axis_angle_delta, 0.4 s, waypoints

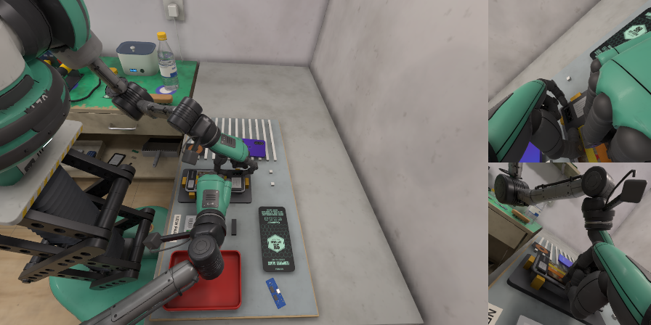R 405 4 50, -1 65 -76, 1 76 65, 0, tips 21 44 81, 17 49 125, 6 44 74, -10 40 66, -22 38 60. L 472 52 39, 5 0 -100, -100 -1 -5, 25, tips 16 -19 106, 17 -76 108, 7 -43 69, -10 -41 62, -21 -40 56. Base. Camera 457 -335 538, 6 65 -75, 100 -2 6

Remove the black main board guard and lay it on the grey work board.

right position: 0.0 0.0 -0.6; rotation: -0.98 0.16 -0.10 0.9; thumb: 0.0 0.0 0.0; index: 0.1 -0.8 -0.3; middle: 0.0 0.0 0.0; ring: 0.0 0.0 0.0; little: 0.0 0.0 0.0
left position: 0.1 -0.1 0.3; rotation: 0.02 -1.00 0.00 5.5; gripper: 1.0; thumb: 0.0 -0.3 0.0; index: 0.0 0.4 -0.2; middle: 0.0 0.0 0.1; ring: 0.0 0.0 0.1; little: 0.0 0.0 0.0
base: 0.0 -0.1 0.0
